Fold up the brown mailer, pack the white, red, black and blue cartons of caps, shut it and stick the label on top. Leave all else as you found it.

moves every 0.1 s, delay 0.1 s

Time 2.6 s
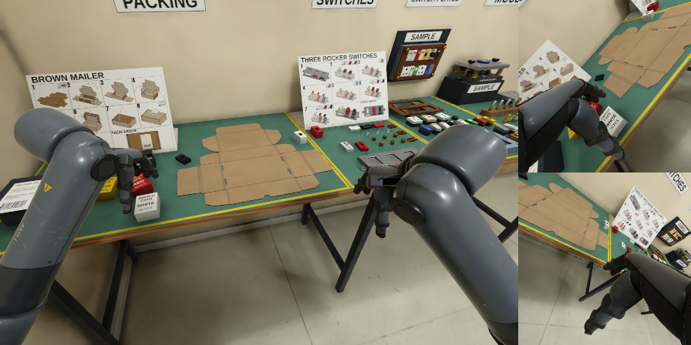C537 R563589338500600500507500600096t517487622i529606624m506607625r482607621e605602263 L435590355500600500493500400096t517513622i529394623m506393625r482393621e404604272 E503538

hold
R500498500 L500498500
R500495500e500495500 L500495500e500495500
R500490500e500489499 L500490500e500489499
R500485499e500484499 L500485499e500484499
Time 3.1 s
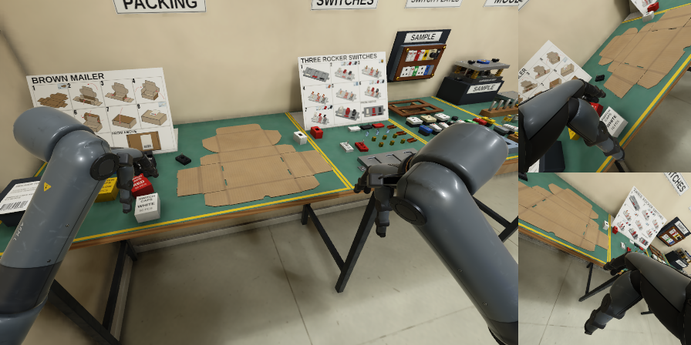C537 R563588338500600500507500600096t517487622i529606624m506607625r482607621e605603263 L435590355500600500493500400096t517513622i529394623m506393625r482393621e404605272 E503538

R500481499e500481500 L500480499e500481500
R500476500e500479502 L500476500e500478502
R500474500e499477504 L500474500e500477503
R500476500e500478503 L500476500e500478502
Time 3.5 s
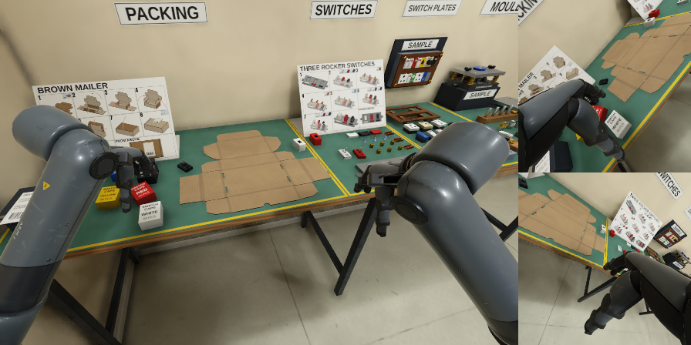C537 R563587338500600500507500600096t517487622i529606624m506607625r482607621e605602264 L435589355500600500493500400096t517513622i529394623m506393625r482393621e404603273 E503538

R500478500e500479501 L500478500e500479501
R500479500e500479500 L500479500e500479500
R500479500e500479500 L500479500e500479500
R500480500e500480499 L500480500e500480499
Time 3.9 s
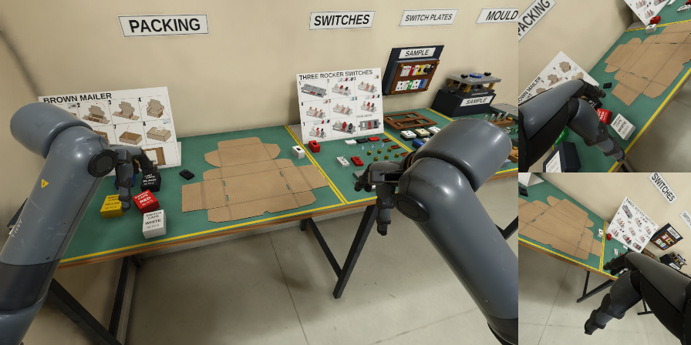C537 R563587338500600500507500600096t517487622i529606624m506607625r482607621e605603265 L435588355500600500493500400096t517513622i529394623m506393625r482393621e404604273 E503538

R500480500e500480500 L500480500e500480499
R500480500e500480499 L500480500e500480499
R500479500e500479500 L500479500e500479500
R500479500e500479500 L500479500e500479500
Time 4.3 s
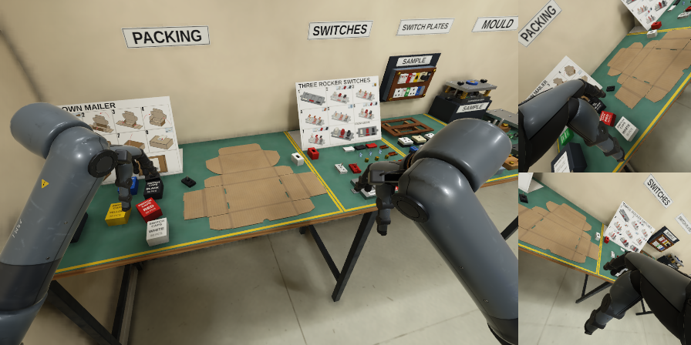C537 R563587338500600500506500600096t517487622i529606624m506607625r482607621e605603265 L435589355500600500493500400096t517513622i529394623m506393625r482393621e404604273 E503538

R500480500e500479499 L500480500e500480499
R500480500e500479499 L500480500e500480499
R500480499e500479499 L500480499e500479499
R500478499e500479500 L500478499e500479500
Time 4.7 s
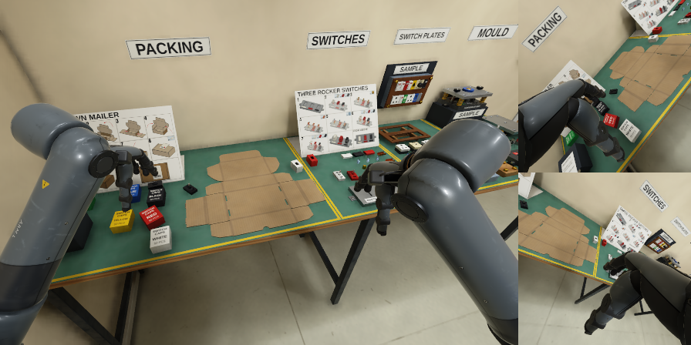C537 R563587338500600500506500600096t517487622i529606624m506607625r482607621e605603264 L435589355500600500493500400096t517513622i529394623m506393625r482393621e404604273 E503538

R500478500e500478501 L500478500e500478501
R500478500e500479501 L500479500e500479500
R500480500e500480499 L500480500e500480499
R500480500e500480499 L500480500e500480499
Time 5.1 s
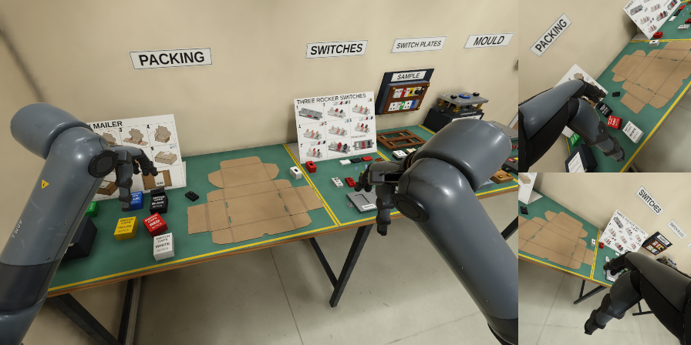C537 R563587338500600500507500600096t517487622i529606624m506607625r482607621e605603265 L435589355500600500493500400096t517513622i529394623m506393625r482393621e404604273 E503538

R500481500e500480499 L500480500e500480499
R500483500e501481497 L500483500e500481498
R500487500e501483496 L500487500e500484496
R500492500e500490497 L500492500e500490497
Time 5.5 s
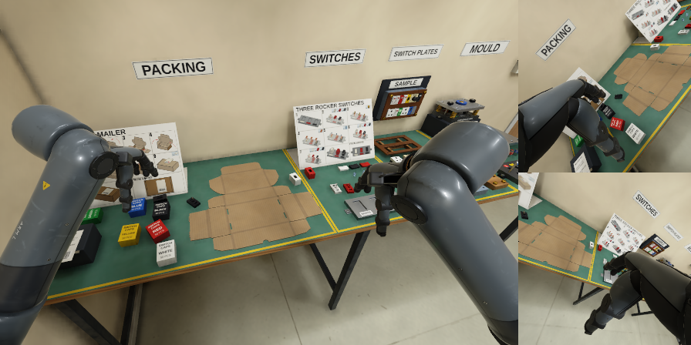C537 R562588338500600501506499600096t517487622i529606624m506607625r482607621e605603264 L435590355500600500493500400096t517513622i529394623m506393625r482393621e404605273 E503538

hold
hold
hold
R500499500 B500500495
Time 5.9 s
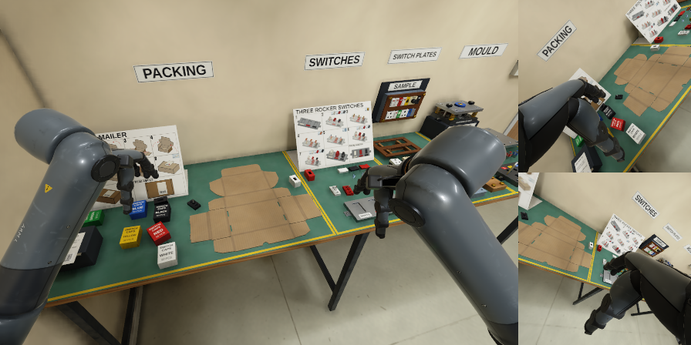C537 R563589338500600500507500600096t517487622i529606623m506607625r482607621e605602263 L435591355500600500493500400096t517513622i529394623m506393625r482393621e405604272 E503538

B499500482
R501499499 B498500465
L503499500 B497500450
B496500439
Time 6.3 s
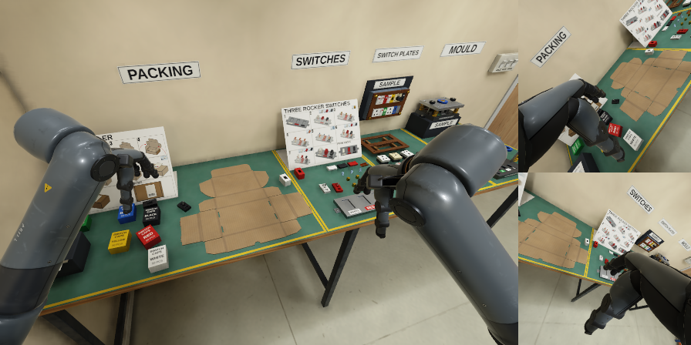C537 R563589338501600500507500600096t517487622i529606623m506607625r482607621e605602263 L436591355501600500493500400096t517513622i529394623m506393625r482393621e405604272 E503538

R503500499 B496500432
B496500429
B496500430
B496500434
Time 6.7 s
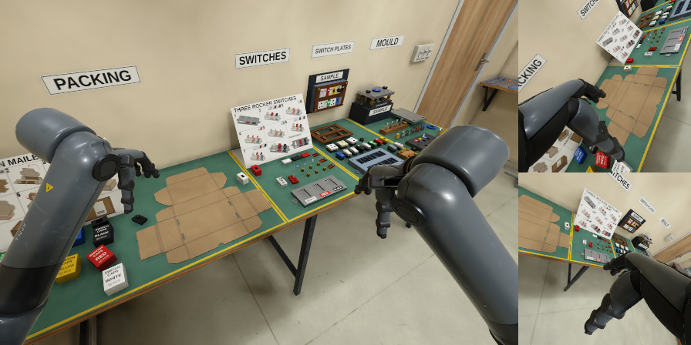C537 R563589338500600500507500600096t517487622i529606623m506607625r482607621e605602263 L436591355500600500493500400096t517513622i529394623m506393625r482393621e404604272 E503538

B496500442
B497500454
B498500470
R498500500 L498500499 B499500486
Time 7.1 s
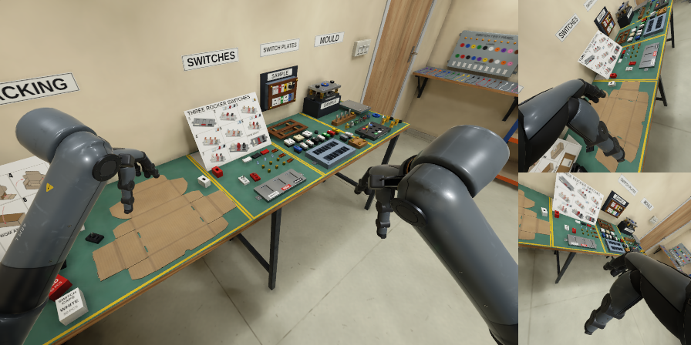C537 R563589338500600501506499600096t517487622i529606623m506607625r482607621e604603263 L436590355500600500493500400096t517513622i529394623m506393625r482393621e404604272 E503538

R496500501 B503500495
L497501500 B513500492
B526500482
B537499471
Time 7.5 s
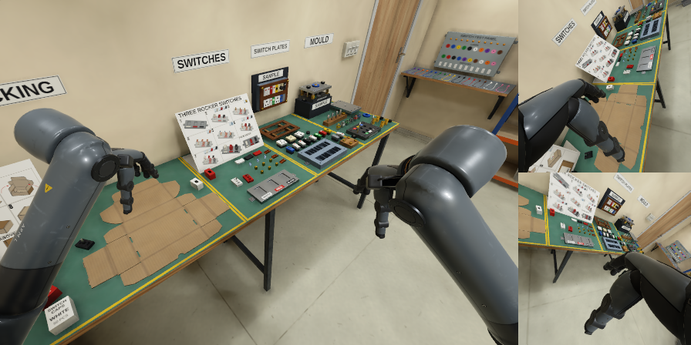C537 R563588339501600501506499600096t517487622i529606623m506607625r482607621e605603264 L436590355500600501493501400096t517513622i529394623m506393625r482393621e405604272 E503538

R504503506 L504502507 B547498463
B555498458
B560498457
B563497454
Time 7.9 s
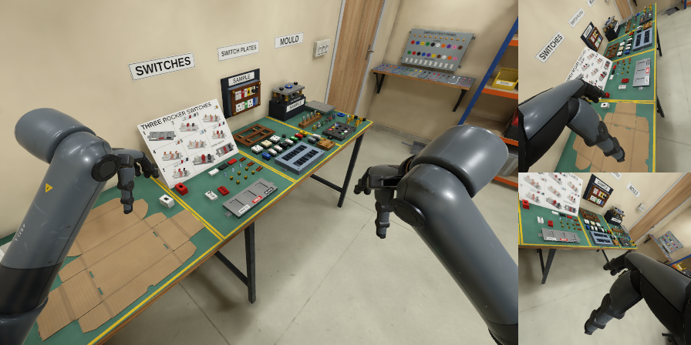C537 R563589338500600501507499600096t517487622i529606623m506607625r482607621e604602261 L436591355500600500493500400096t517513622i529394623m506393625r482393621e403604267 E503538

B564497452
B563497453
B558498458
B552498462
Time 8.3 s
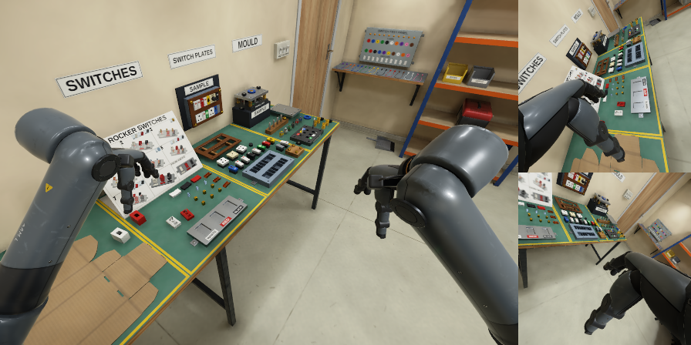C537 R563589338500600500507500600096t517487622i529606623m506607625r482607621e604602261 L436591355500600500493500400096t517513622i529394623m506393625r482393621e404604267 E503538

B544498468
B534499475
B522499485
R499498497 L498498496 B510499494
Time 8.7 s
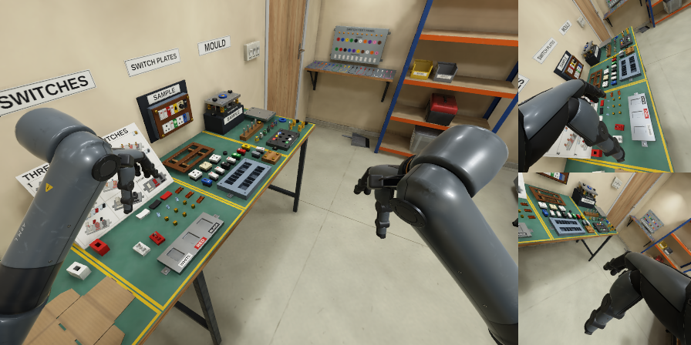C537 R563589338500600500506500600096t517487622i529606623m506607625r482607621e604602261 L436591355500600500493500400096t517513622i529394623m506393625r482393621e404604269 E503538

B502500502
B499500510
L500499497 B500500519
B500500529
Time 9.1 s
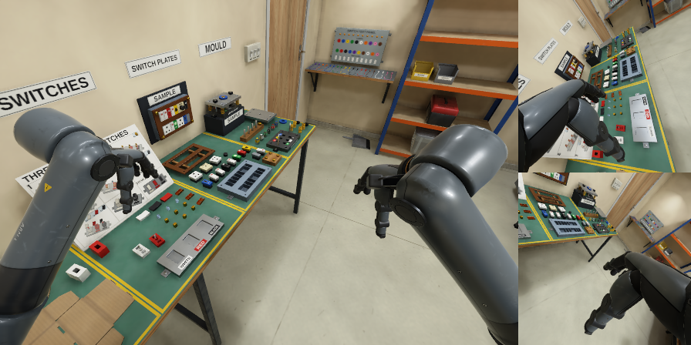C537 R563588338500600501506499600096t517487622i529606623m506607625r482607621e605603264 L435590355500600500493500400096t517513622i529394623m506393625r482393621e404604273 E503538

R499501503 L499501502 B501500538
B501500545
R498499500 B501500552
B501500559
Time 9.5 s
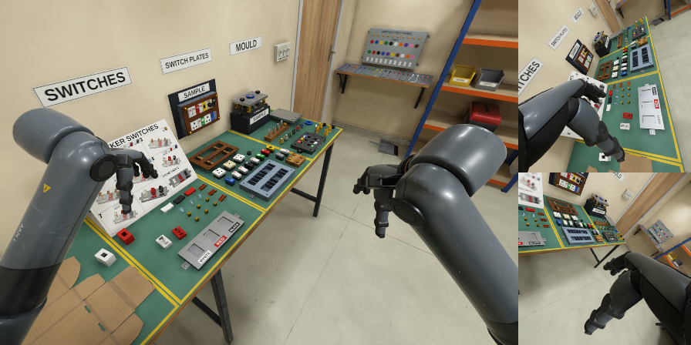C537 R562589338500600500506500600096t517487622i529606623m506607625r482607621e605602261 L435591355500600500493500400096t517513622i529394623m506393625r482393621e405604273 E503538

B501500565
L499500500 B501500570
B502500575
R499500500 B502500579
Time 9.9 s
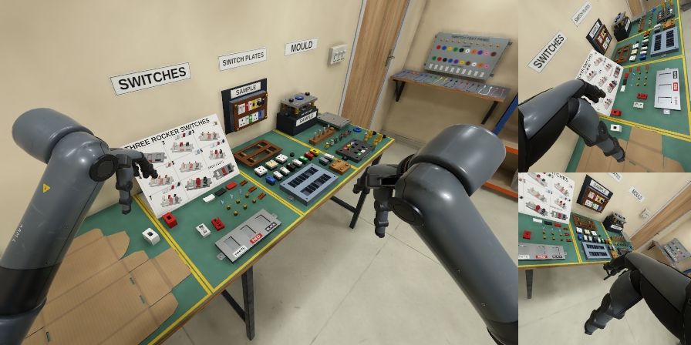C537 R562589338500600500506500600096t517487622i529606623m506607625r482607621e606602260 L435591355500600500493500400096t517513622i529394623m506393625r482393621e406604274 E503538

B502500582
B501500583
B501500584
B502500583
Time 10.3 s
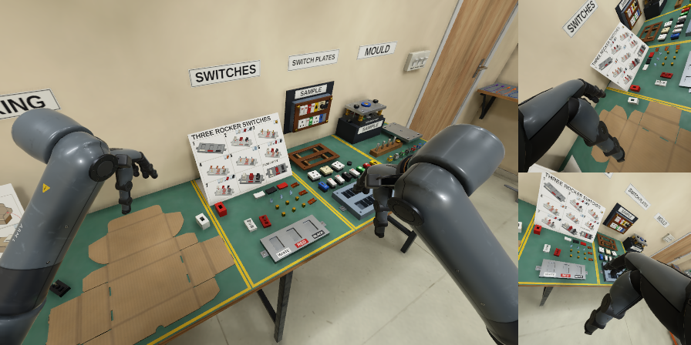C537 R562589338500600500506500600096t517487622i529606623m506607625r482607621e606602260 L435591355500600500493500400096t517513622i529394623m506393625r482393621e406604274 E503538

B502500582
B502500580
B501500577
B501500573
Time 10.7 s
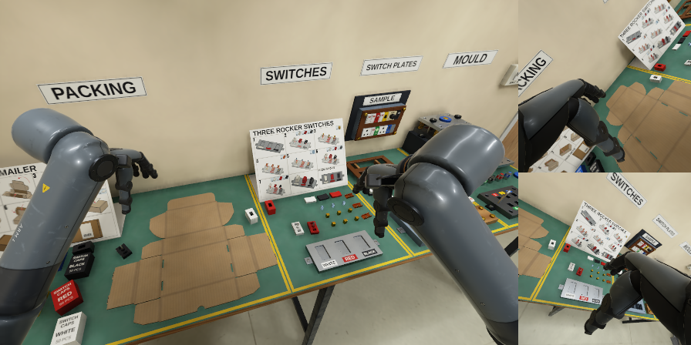C537 R562589338500600500506500600096t517487622i529606623m506607625r482607621e606602260 L435591355500600500493500400096t517513622i529394623m506393625r482393621e406604274 E503538

B501500567
B502500561
B502499554
B501499547
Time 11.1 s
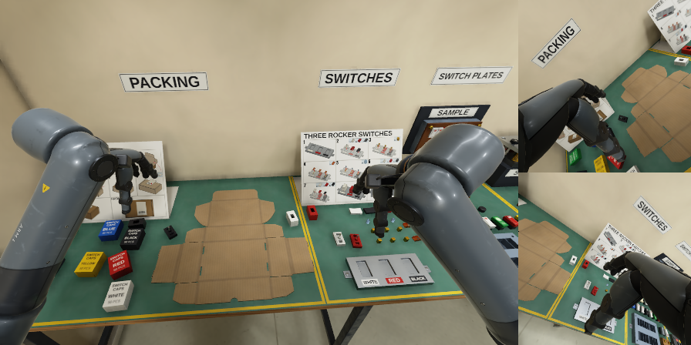C537 R562589338500600500506500600096t517487622i529606623m506607625r482607621e606602262 L435591355500600500493500400096t517513622i529394623m506393625r482393621e406604274 E503538

R501500500 L501500500 B500499539
B501499530
R501500498 L501499499 B501499522
L502500501 B500499513
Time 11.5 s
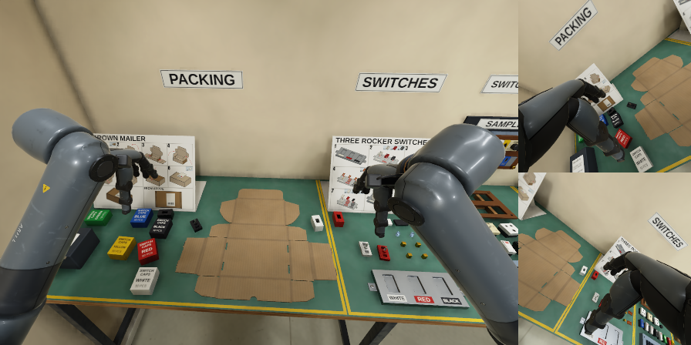C537 R562589338501600500507500600096t517487622i529606623m506607625r482607621e605602263 L435591355500600500493500400096t517513622i529394623m506393625r482393621e405604272 E503538

R502500500
L502500500
hold
hold
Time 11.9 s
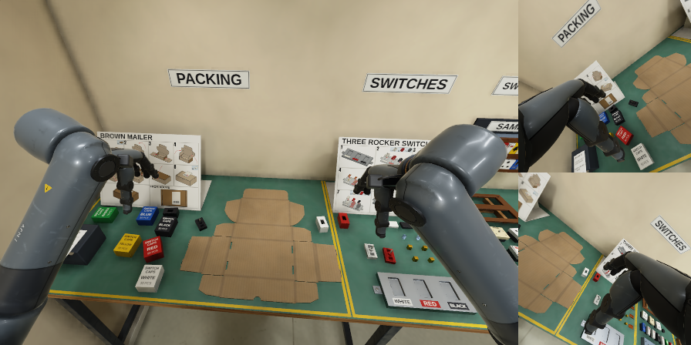C537 R562589338500600500507500600096t517487622i529606623m506607625r482607621e605602263 L436591355500600500493500400096t517513622i529394623m506393625r482393621e404604272 E503538

hold
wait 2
B500500500
E505509
E515530
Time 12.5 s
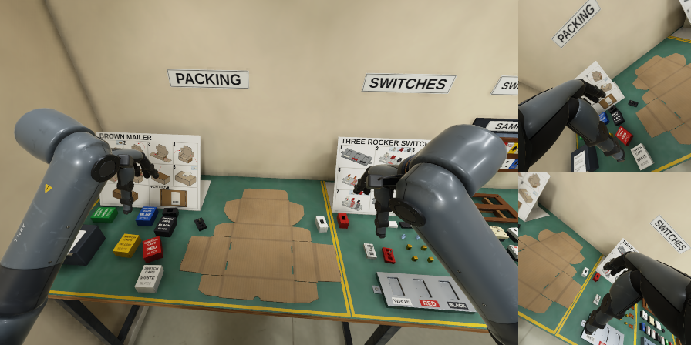C537 R563589338500600500507500600096t517487622i529606623m506607625r482607621e605602263 L436591355500600500493500400096t517513622i529394623m506393625r482393621e405604272 E503538

E525551
E528557
E521543
hold
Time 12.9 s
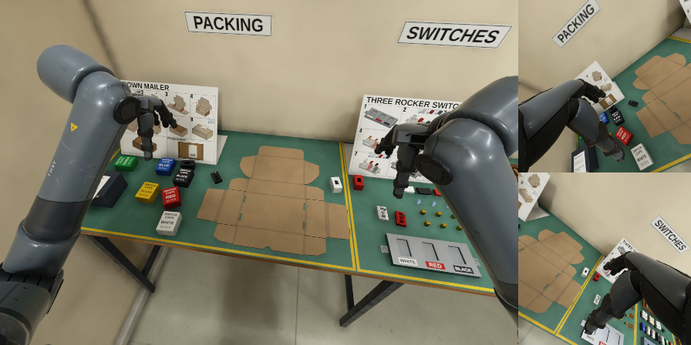C548 R573585334500600500516500599096t517487622i529606623m506607625r482607621e607599255 L448587363500600500484500401096t517513622i529394623m506393625r482393621e409600283 E509549

hold
hold
hold
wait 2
R501519510498499500500t500502501i500498501m500498500r500498500 L509513517496501503500t500498501i500502501m500502500r500502500
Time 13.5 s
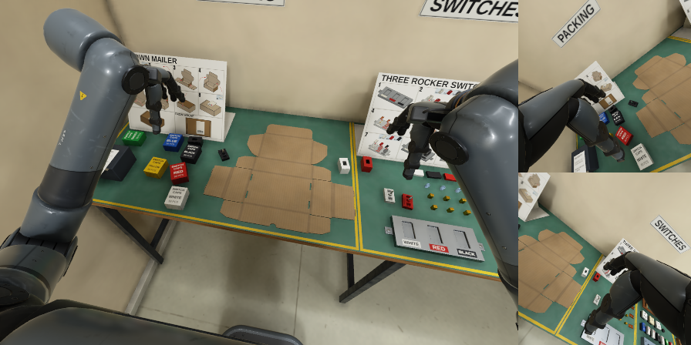C552 R575584333500600500519500598096t517487622i529606623m506607625r482607621e608598253 L452586365500600500481500402096t517513622i529394623m506393625r482393621e410599287 E510552

R501539520496499501500t500507502i499493501m500492500r501492500 L517526534492502506500t500493502i499507501m500508500r501508500
R502548526496499501500t500511501i499489501m500488500r501488500 L521533543490502508500t500489501i499511501m500512500r501512500
R503548527496498501500t500510501i499488500m500488500r501489500 L521533544490501508500t500490501i499512500m500512500r501512500
R503547525496498501500t500512500i499490500m500489500r501489500 L520532542491501508500t500488500i499510500m500511500r501511500
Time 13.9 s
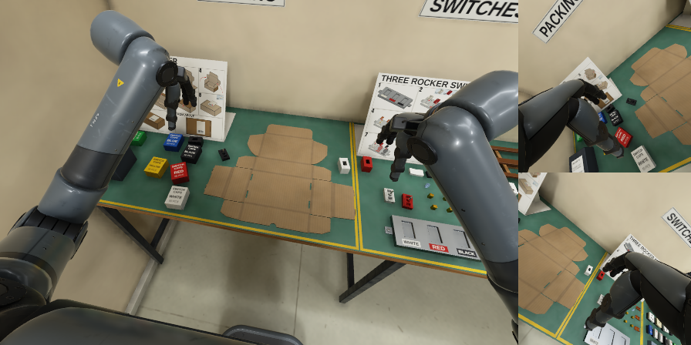C551 R576597340500600496517504598088t517494624i528598625m506599625r483599621e607600252 L457595377493599490479489403088t517506624i528402625m506401625r483401621e415595296 E510552

R501546523496499501500t500507501i500497501m500498500r501494500 L520531540492502507500t500493501i500503501m500502500r501506500
R501545523497499500500t500501500i500498500m500499500r500499500 L521532538492502506500t500499500i500502500m500501500r500501500
R501546524497498500500t500501500m500499500r500499500 L522535535493502505500t500499500m500501500r500501500
R502547525496498501500t500512500i500493500m500495500 L522539528496502502500t500489500i500507500m500505500
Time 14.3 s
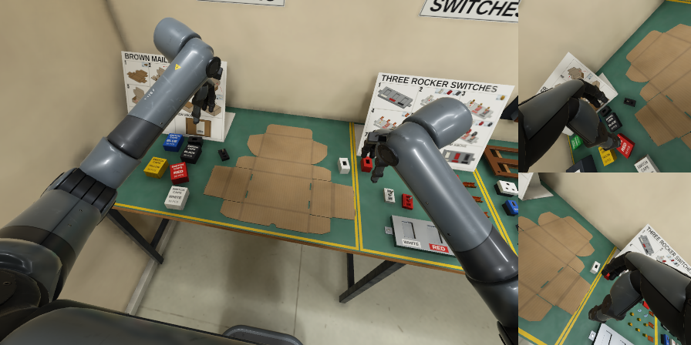C551 R577620351499599488515512598071t517503624i527590625m506592625r484590621e603602254 L467610395480595475480471406071t517497624i527410625m506408625r484410621e431586312 E510552

R502547525496499501500t500500499i500499500m500498500r500498500 L523542519499502499500t500500499i500501500m500502500
R501546524497499501500t500501500i500498500m500499500 L523545511501502496500t500499500i500502500m500501500r500501500
R501545523497498501500t500496500i500502500 L523547506503502494500t500504500i500498500
R501545524497498501500 L523548504503502493500t500501500
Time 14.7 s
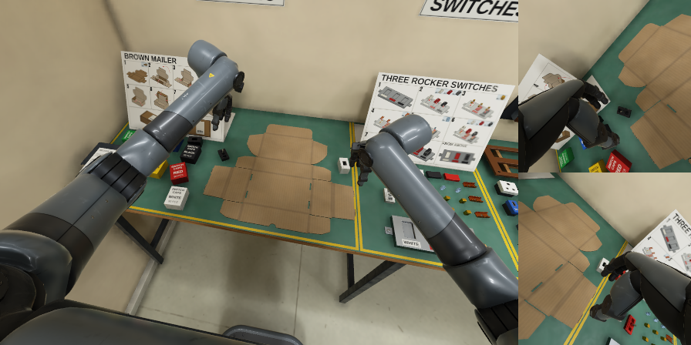C552 R577638360498598482512518598064t517507624i527587625m506589625r484588621e599603259 L475626402480594473477469408064t517493624i527413625m506411625r484411621e439586313 E510552

R501542523497499500500t500499500 L524549505503501493500
R501527515498499500500 L525549505503501493500
L523546504503502493500
L515527501503501495500
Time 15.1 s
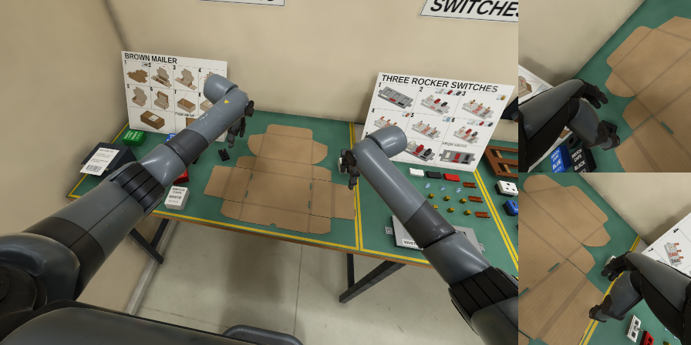C552 R578654369498597477510523597066t517506624i527588625m506589625r484588621e593602267 L486647404489597476472474407066t517494624i527412625m506411625r484412621e447590311 E510552

L506508499
L500501499
hold
hold
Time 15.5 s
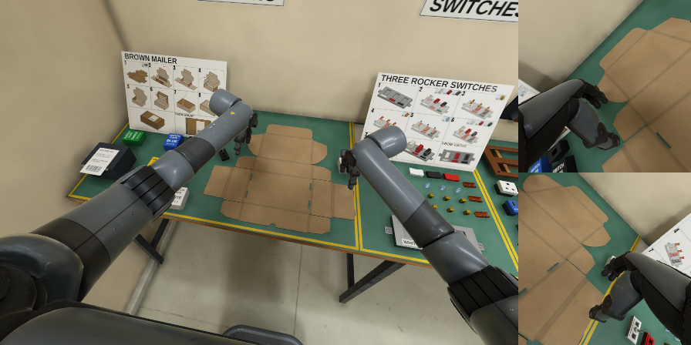C551 R578654369498597478510523597066t517506624i527588625m506589625r484588621e593602267 L489654405493597479470478407066t517494624i527412625m506411625r484412621e450591311 E510552

hold
R500519498 L500518498
R499535496 L500535496
R499535495 L500535495
